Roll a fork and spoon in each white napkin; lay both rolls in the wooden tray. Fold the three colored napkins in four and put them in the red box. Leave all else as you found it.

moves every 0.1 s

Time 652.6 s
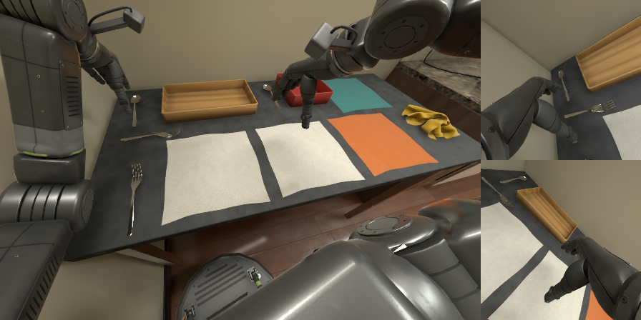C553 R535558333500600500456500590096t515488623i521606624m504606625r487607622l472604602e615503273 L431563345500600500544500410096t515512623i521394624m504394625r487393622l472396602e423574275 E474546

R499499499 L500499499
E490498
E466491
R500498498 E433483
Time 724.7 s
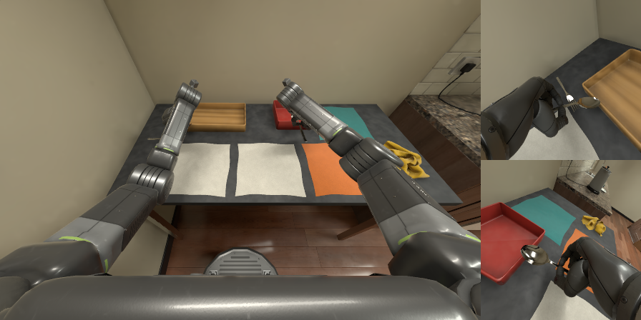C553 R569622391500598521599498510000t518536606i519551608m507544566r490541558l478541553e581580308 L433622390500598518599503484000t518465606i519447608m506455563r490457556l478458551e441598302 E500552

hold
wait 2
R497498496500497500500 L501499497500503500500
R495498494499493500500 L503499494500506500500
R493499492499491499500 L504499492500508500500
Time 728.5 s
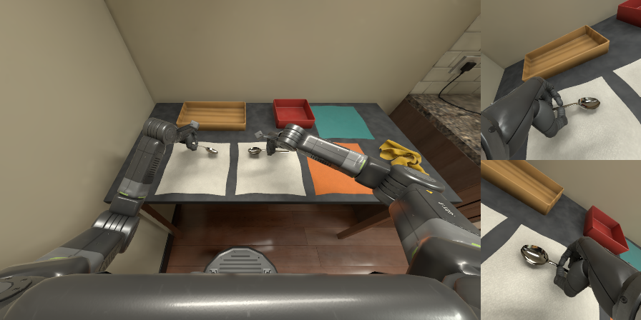C553 R533641368486599500502500600000t518536606i519551608m507544566r490541558l478541553e601589294 L454632368526597501507499400000t517465606i519447608m506455563r490457556l478458551e417616275 E500553

R498501498
hold
hold
hold
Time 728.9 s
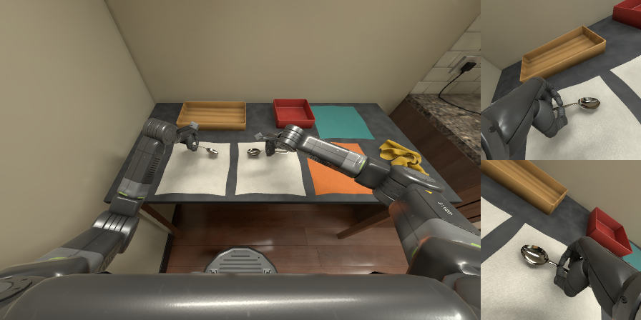C553 R532642368486599500499500600000t518536606i519551608m507544566r490541558l478541553e601589294 L454633368526597500505499400000t517465606i519447608m506455563r490457556l478458551e416616275 E500553

R500500499 L500501499
R500501499 L500504499
R499502499 L500506499
R499502499 L499506499t500495497
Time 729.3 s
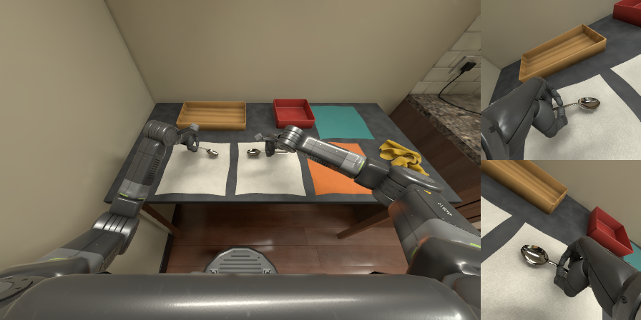C553 R532643368486599500499500600000t518536606i519551608m507544566r490541558l478541553e601589293 L454635368526597500505499400000t517465606i519447608m506455563r490457556l478458551e417617275 E500553

R500503499 L499507499
R500503499 L499508499
R500502499 L499509499500501501500
R500502499 L499510499
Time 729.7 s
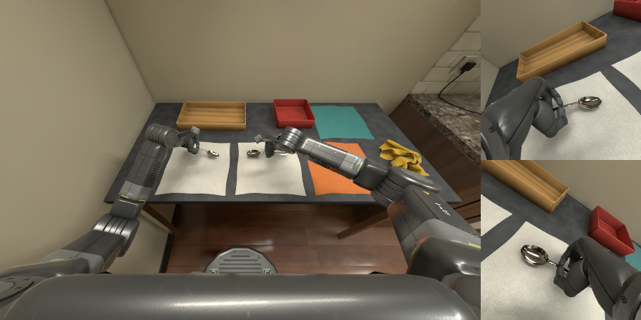C553 R532644368486599500499500600000t518536606i519551608m507544566r490541558l478541553e601590293 L454638368525597500505499400000t517464606i519447608m506455563r490457556l478458551e417617274 E500553

R501502499 L498510499500501501500
R500502499 L497510499501501501500
R500502499 L497509499501501501500
L497508499501501501500t500497499
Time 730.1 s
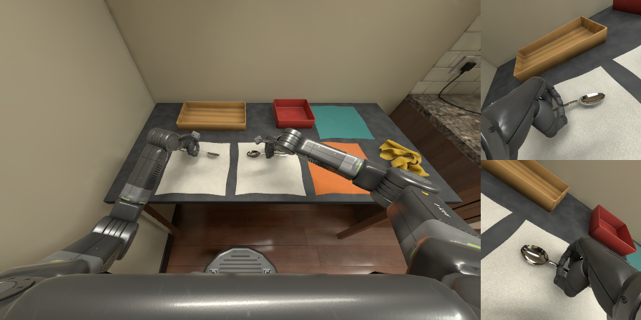C553 R532646368486599500499500600000t518536606i519551608m507544566r490541558l478541553e600591293 L453642368524597500504499400000t517464605i519447608m506455563r490457556l478458551e416618272 E500553

R500501499 L498507499500501501500
L498507499500501501500
R500501499 L498506499
L497505499
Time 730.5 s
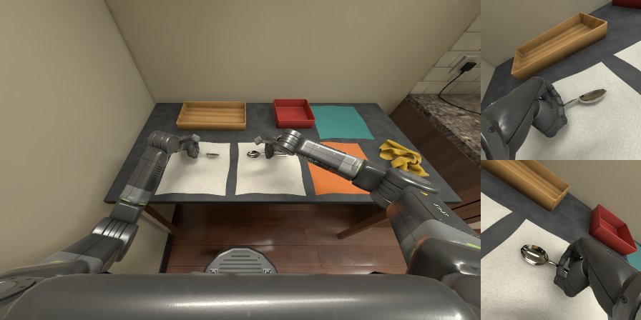C553 R532646368486599500499500600000t518536606i519551608m507544566r490541558l478541553e600591293 L452646368523597500502499400000t517463605i519447608m506455563r490457556l478458551e416618271 E500553

L498502499500500501500
hold
L500499500
hold
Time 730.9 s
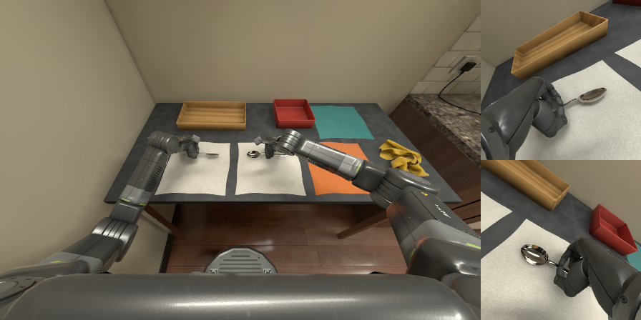C553 R532647368486599500499500600000t518536606i519551608m507544566r490541558l478541553e600591293 L451646368522598500502499400000t517463605i519447608m506455563r490457556l478458551e416618271 E500553

hold
Rt500502499i500498499 Lt501499500i501503498
Rt500500501i500499500 Lt501500500i500501500
Rt500499500i500501500 Lt500501500i500499500
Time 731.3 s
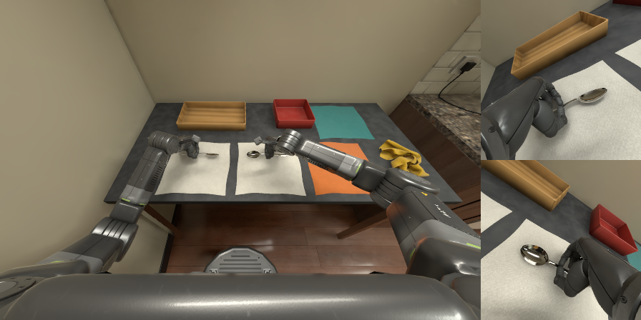C553 R532647368486599500499500600000t518536607i519551608m507544566r490541558l478541553e600591293 L451646368522598500502499400000t517464605i519447609m506455563r490457556l478458551e416618271 E500553

Rt500498500i500502500 Lt500502500i500498500
Rt500497499i500503500 Lt500503500i500497500
Rt500497500i499503500 Lt499503500i499497500
Rt500492502i499511500m500500503r500500502l500499502 Lt499508501i498490499m500501505r500501504l500501501
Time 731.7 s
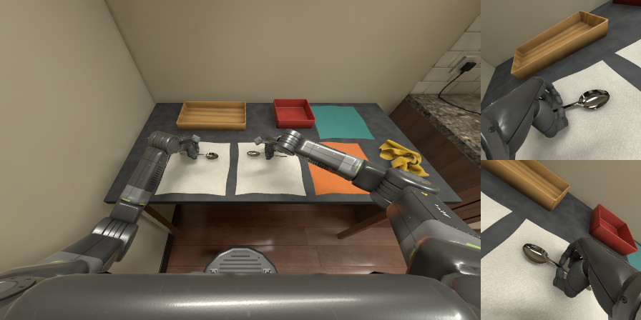C553 R532647368486599500499500600001t518533606i519554608m507544566r490541558l478541553e600591293 L451646368522598500502499400002t517466605i519444609m506455563r490457556l478458551e416618271 E500553

Rt500494500i499511500m500500505r500499504l500498503 Lt500506502i499491499m500501506l501502505
Rt500497500m500500505r500499504l500499502 Lt501503501m500500506r500503504l501502504
Rt500501499m500500505r500499505l500500502 Lt501499500m500500506r500501505l501501506
Rr500500502l501500502 Lt501499500m500501505r500501505
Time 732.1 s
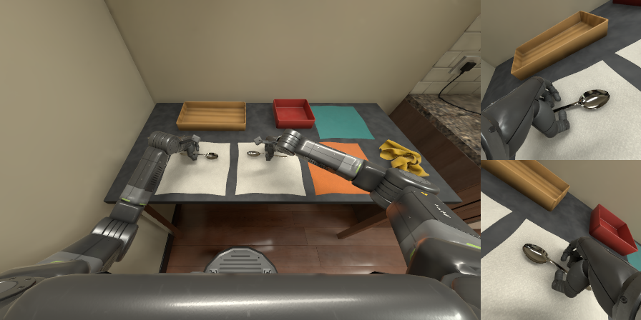C553 R532647368486599500499500600011t518529607i518565608m507544572r490540564l478540556e600591293 L451646368522598500502499400011t517471606i518435608m506456571r490460563l479460557e416618271 E500553

Rr500500502 Lr500499503l500501504
Rm500500501r500500502l501500502 Lr500500502l500500502
Lm500500501l500500501
Rl500500502
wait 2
R500496499t499497500i499503500 L500496498t499503500i499497500
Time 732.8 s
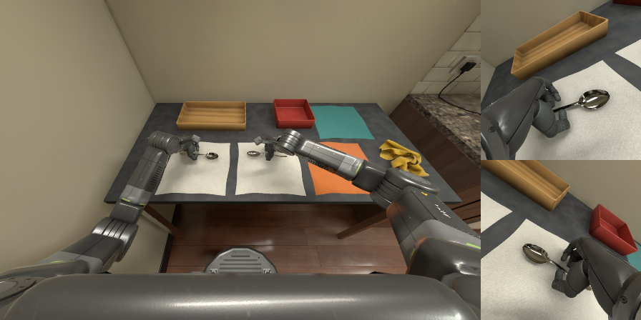C553 R532647368486599500499500600011t518529606i518565608m507543574r490540566l478539559e600591293 L451646368522598500502499400010t518471606i518435608m506457574r490460566l478461560e416618271 E500553

R500493499 L500493498
R500491499 L500491498
R500491498t500499500 L500491499t500501500
R500491498 L500492498
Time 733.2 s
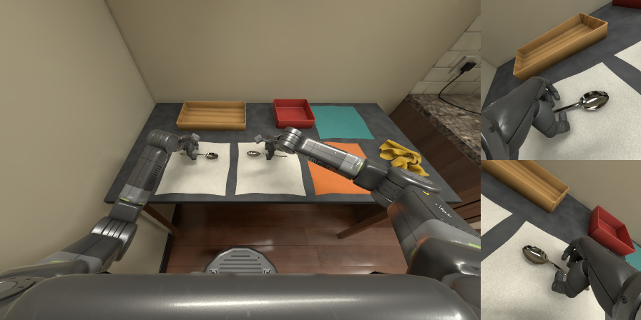C553 R532644368486599500499500600015t517526606i517568608m507544574r490540566l478539559e601590293 L451644367522598500502499400015t517474606i517432608m506456574r490460566l478461560e416618272 E500553

R500491498 L500492498
R500492498 L500492498
R500492498 L501492499
L501494499
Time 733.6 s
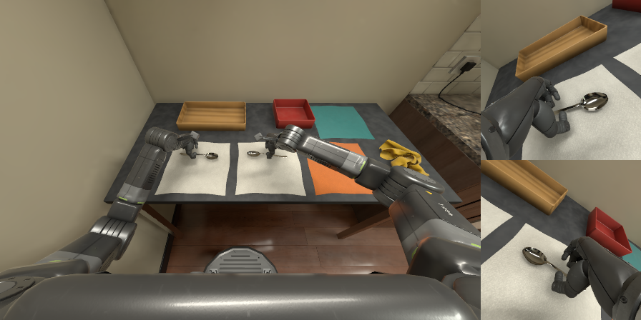C553 R532641367486599500499500600015t517526606i517568608m507544574r490540566l478539559e602589293 L451641367522598500502499400015t517474606i517432608m506456574r490460566l478461560e415618272 E500553

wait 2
L500499499
hold
R504496498500499499500 L496496501501500501500
R510490496500497498500 L490490504501500502500
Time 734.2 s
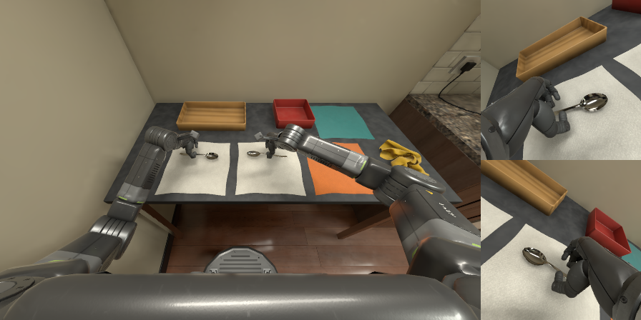C553 R532641367486599500499500600015t517526606i517568608m507544574r490540566l478539559e602589293 L451640367522598500502499400015t517474606i517432608m506456574r490460566l478461560e415617272 E500553

R517485494501496498500e516486495 L485484507502500503500
R520482493501495498500 L482483508502501504500
R523481493501494497500 L480483509502501505500
R526482492500493496500 L477484511502500506500
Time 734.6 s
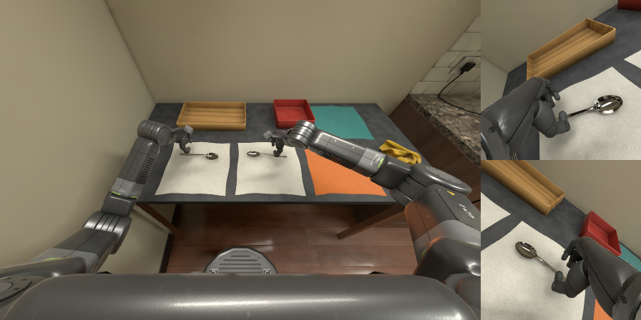C553 R540635365490599500492499600015t517526606i517568608m507544574r490540566l478539559e609584291 L444635371517599502501502400015t517474606i517432608m506456574r490460566l478461560e412614275 E500553

R529482492501493496500 L475486513502500506500
R531482492501492496500 L472490515502500506500
R534483492500493497500 L470494517502500505500
R536485492500495498500 L469497518502500504500
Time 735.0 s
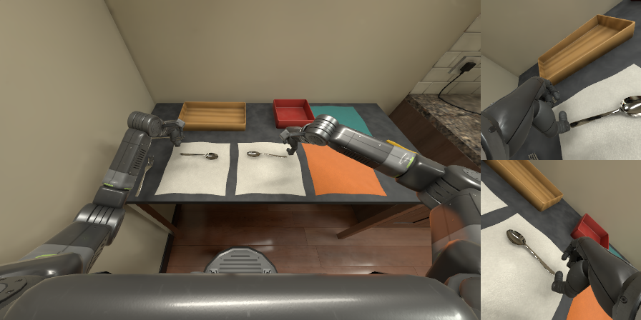C553 R552628362495600500483499598015t517526606i517568608m507544574r490540566l478539559e618578285 L433631377509599505501504400015t517474606i517432608m506456574r490460566l478461560e409610279 E500553

R538486492500497498500 L467500520501500504500
R538487492500497498500 L467502520500500504500
R536488493500497498500 L468504520500500503500
R534490494500497498500 L470506519501500503500
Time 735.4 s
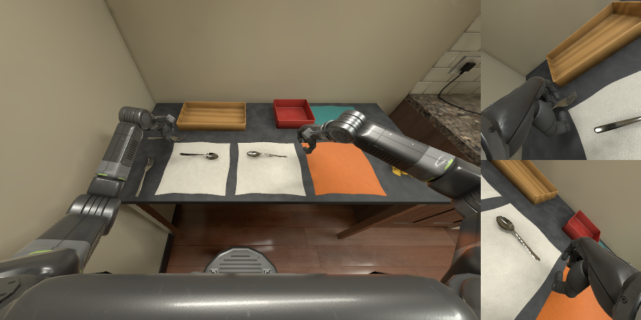C553 R565624360497600500479499598015t517526606i517568608m507544574r490540566l478539559e626572276 L422632384505600505501505400015t517474606i517432608m506456574r490460566l478461560e407604283 E500553

R532492495500497499500 L472507518
R530494495500498499500 L475508516500500502500
R528496495500498499500 L477509515500500502500
R525497496500498499500 L479511514500500503500
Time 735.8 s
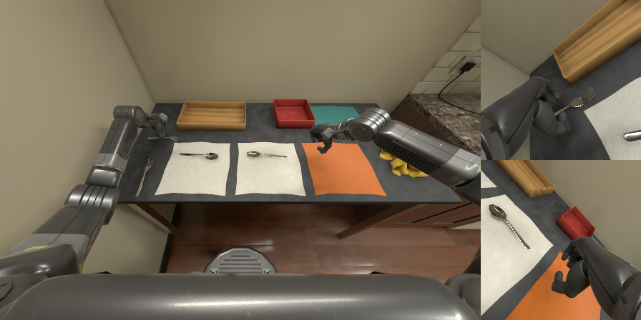C553 R579621358499600500475499597015t517526606i517568608m507544574r490540566l478539559e630568269 L410636392502600505500505400015t517474606i517432608m506456574r490460566l478461560e407600288 E500553

R519497497500499499500 L485509510
R510497498 L492504505
hold
L499499499
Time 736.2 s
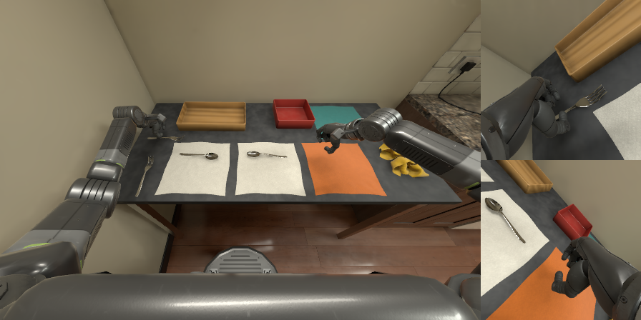C553 R584621357500600500474500597015t517526606i517568608m507544574r490540566l478539559e632567267 L406638395500600505500505400015t517474606i517432608m506456574r490460566l478461560e408598291 E500553

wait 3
R499499499
Re500497502
R499499499
R499499499
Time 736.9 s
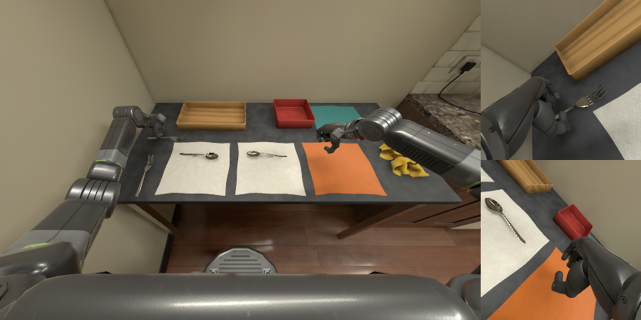C553 R584621357500600500474500597015t517526606i517568608m507544574r490540566l478539559e632566267 L406638395500600505500505400015t517474606i517432608m506456574r490460566l478461560e408598291 E500553

hold
hold
L498505500
L497511501499500500500
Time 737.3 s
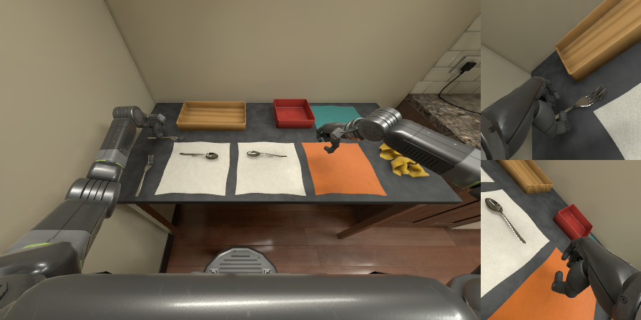C553 R584621357500600500474500597015t517526606i517568608m507544574r490540566l478539559e632566267 L405639395500600505500505400015t517474606i517432608m506456574r490460566l478461560e408598291 E500553

L496515502498500500500
L496514502498500500500
L497509501498500500500
hold
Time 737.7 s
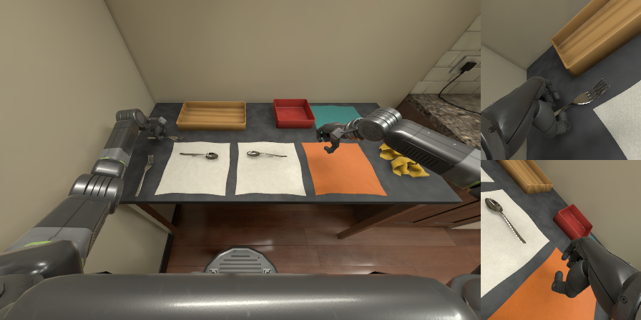C553 R584621357500600500474500597015t517526606i517568608m507544574r490540566l478539559e632566267 L404644396500600502500502400015t517474606i517432608m506456574r490460566l478461560e410596293 E500553

hold
hold
L500500499
L500502499
L500504499
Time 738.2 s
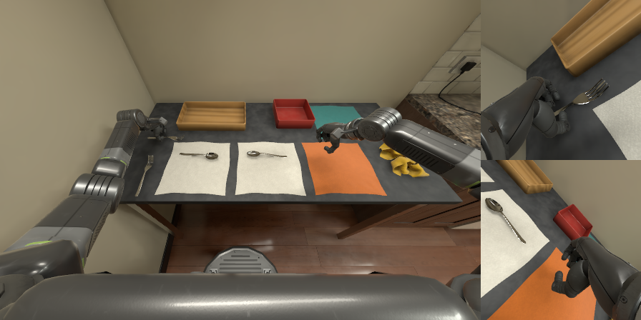C553 R584621357500600500474500597015t517526606i517568608m507544574r490540566l478539559e632566267 L404645396500600502500502400015t517474606i517432608m506456574r490460566l478461560e410596293 E500553

L500505499
L499505499
L499504499
L499504499
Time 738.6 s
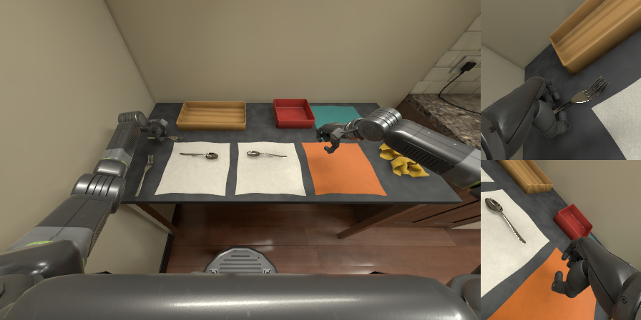C553 R584621357500600500474500597015t517526606i517568608m507544574r490540566l478539559e632566267 L404647396500600501500501400015t517474606i517432608m506456574r490460566l478461560e411597294 E500553

L500504499
L500503499
hold
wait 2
Lt501495500i501505500
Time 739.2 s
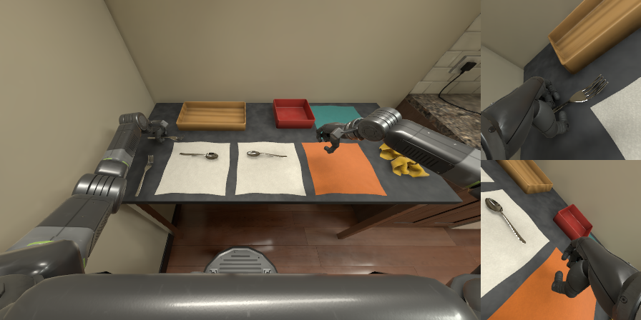C553 R584621357500600500474500597015t517526606i517568608m507544574r490540566l478539559e632566267 L404649396500600502500502400015t517474606i517432608m506456574r490460566l478461560e411597294 E500553

hold
Li501505500
Li500505500
Lt500499500i500505500
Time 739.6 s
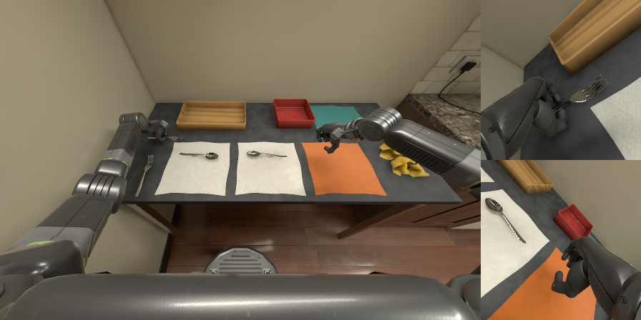C553 R584621357500600500474500597015t517526606i517568608m507544574r490540566l478539559e632566267 L404649396500600502500502400007t518469606i518437608m506456574r490460566l478461560e411597294 E500553

Lt500498500i501505500
Lt500497500i501505500
Lt500496500i501505500
Li500505500
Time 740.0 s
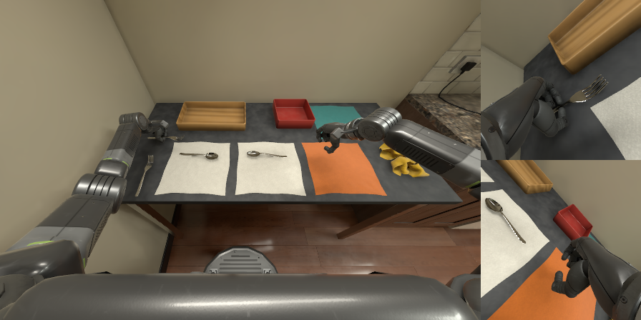C553 R584621357500600500474500597015t517526606i517568608m507544574r490540566l478539559e632566267 L404649396500600502500502400000t518466606i519444608m506456574r490460566l478461560e411597294 E500553

Lt500497500i500505500
Lt500501499i500501499
Lt500498498i501503497m500500498r500500499l501500499
Lt500497497i501504496m500500497r500500497l501500497
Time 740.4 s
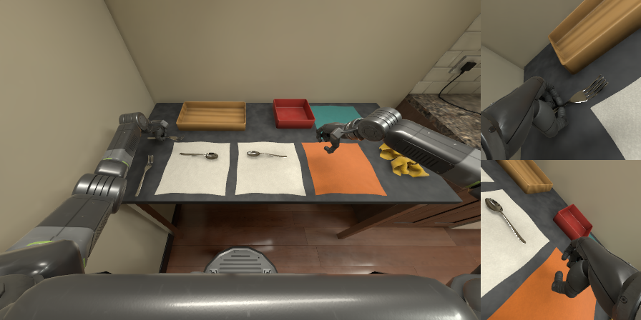C553 R584621357500600500474500597015t517526606i517568608m507544574r490540566l478539559e632566267 L404648396500600502500502400000t518465606i519447608m506456574r490460566l479461559e411597294 E500553

Lt500497499i500502499m500500497
Lt500497499i500503499m500500497r500500497l500500497
Lm500500497r500500497
Li501504498m500500497r500500497l500500498
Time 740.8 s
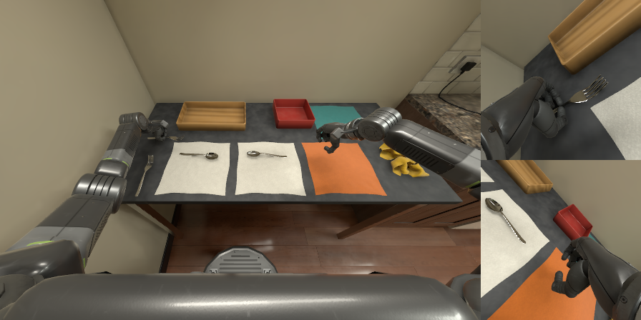C553 R584621357500600500474500597015t517526606i517568608m507544574r490540566l478539559e632566267 L404648396500600502500502400000t517464605i519447608m507456569r490460562l479461556e411597294 E500553

Lt501497499m500500497r500499498l500499498
hold
hold
L500496498m500499499r499499499l500499499
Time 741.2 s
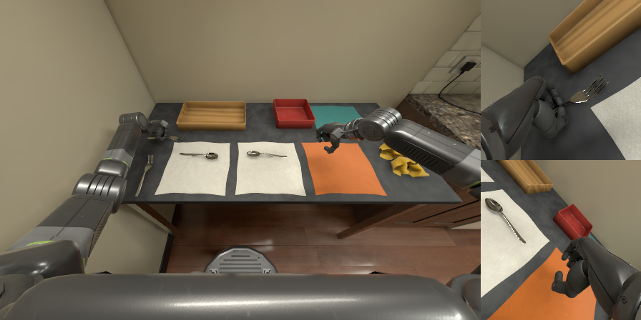C553 R584621357500600500474500597015t517526606i517568608m507544574r490540566l478539559e632566267 L404648396500600502500502400000t518465606i519447608m507456567r490459559l479460554e411597294 E500553

L500492498
L500489498
L500488499
L500488498
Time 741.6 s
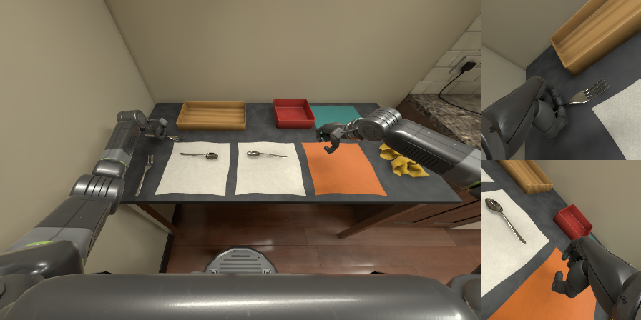C553 R584621357500600500474500597015t517526606i517568608m507544574r490540566l478539559e632566267 L405645395500600501500501400000t518465606i519448607m507455566r490458559l478459553e410597293 E500553

L500488499
L500489499t500495498i500504498m500500499r500499498l500500499
L501489499
L500492498m500500498r500499498l500500498
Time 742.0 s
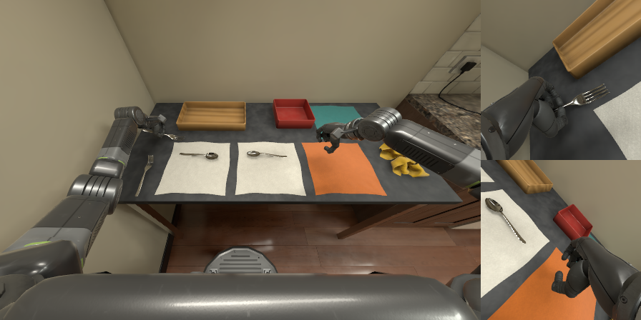C553 R584621357500600500474500597015t517526606i517568608m507544574r490540566l478539559e632566267 L405641395500600502500502400000t517465606i519448607m507455565r490458557l478459552e409596293 E500553

hold
hold
hold
L501491498500500497500
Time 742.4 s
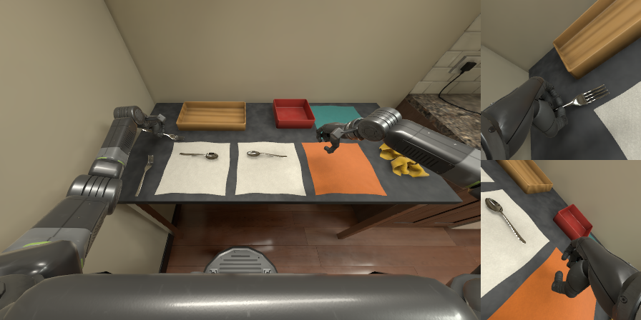C553 R584621357500600500474500597015t517526606i517568608m507544574r490540566l478539559e632566267 L405641395500600501500501400000t517465606i519448607m507455564r490457556l478459551e409596293 E500553

L503483497500500495500
L504478496499500494500
L505479495499500493500
L506482495499500492500
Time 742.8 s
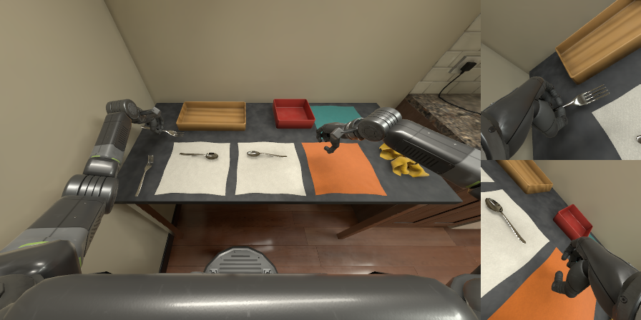C553 R584621357500600500474500597015t517526606i517568608m507544574r490540566l478539559e632566267 L407633394509600501501501400000t517465606i519448607m507455564r490457556l478459551e408595292 E500553

L508485494499500493500
L510490491499500495500
L512492489500500496500
L515494487500500497500
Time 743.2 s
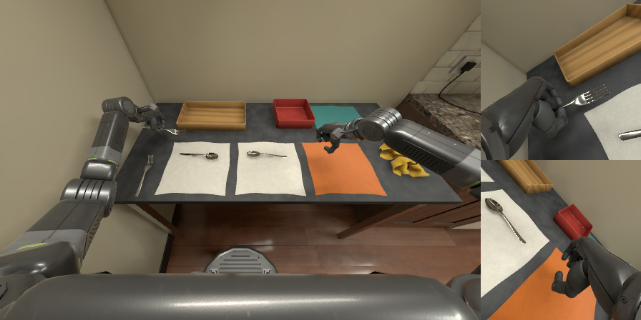C553 R584621357500600500474500597015t517526606i517568608m507544574r490540566l478539559e632566267 L411629391516599500501500400000t517465606i519448607m507455564r490457556l478459551e407597290 E500553

L518494485500500497500
L522495482500500497500
L524495480500500497500e496512485
L526495479500500497500
